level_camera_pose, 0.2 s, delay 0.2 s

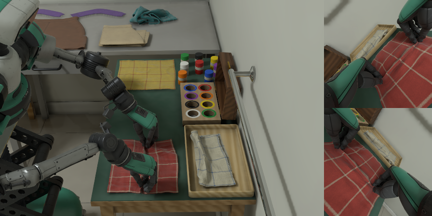R -70 881 861, 1 100 0, 97 0 26, 0, tips 16 39 125, 23 51 126, 4 48 126, -12 47 121, -27 49 110. L -68 881 1042, 1 100 -1, -96 1 26, 0, tips 14 -40 126, 19 -52 126, 4 -50 127, -13 -47 121, -28 -49 109. Base. Camera 898, -1 58 82, 100 2 0
R482720465501600500597500526000t500500500i500500500m500500500r500500500l500500500 L483720510501600499404501526000t500500500i500500500m500500500r500500500l500500500 B500500500

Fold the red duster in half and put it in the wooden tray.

Rt501525489i497486494m501493497r500501500 L483720511t504471489i500517493m501509495l500499500
